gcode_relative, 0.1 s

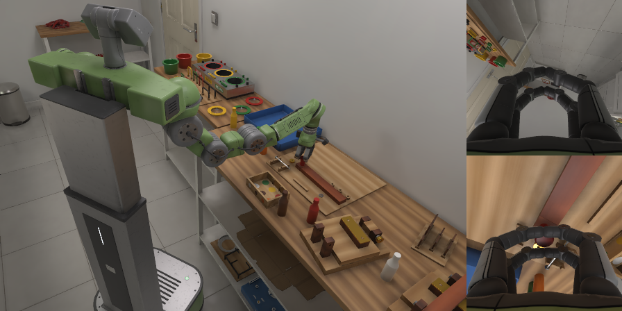R 566 -515 65, 0 1 -100, -100 3 0, 0, tips 19 -6 126, 18 5 126, -18 6 125, -18 -6 124. L 359 548 263, 61 35 -71, -74 57 -35, 0, tips 18 7 141, 18 -4 142, -18 -5 141, -18 6 142. Base. Camera -672 -759 961, 72 35 -59, 46 -89 4

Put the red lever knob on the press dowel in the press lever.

T1 G91 G1 X0.1 Y-0.2 Z7.4 A0.0 B0.0 C0.0 S0.2
T1 M100 (thumb) 0.1 -3.6 3.2
T1 M100 (index) 0.0 4.1 5.3
T1 M100 (middle) 0.0 3.2 5.4
T1 M100 (ring) 0.0 -3.7 5.4
T2 G91 G1 X-0.6 Y0.2 Z0.1 A0.0 B0.0 C0.0 S3.7
T2 M100 (thumb) 0.0 2.9 1.3
T2 M100 (index) 0.0 -4.0 2.1
T2 M100 (middle) 0.0 -4.2 2.3
T2 M100 (ring) 0.0 3.5 2.3
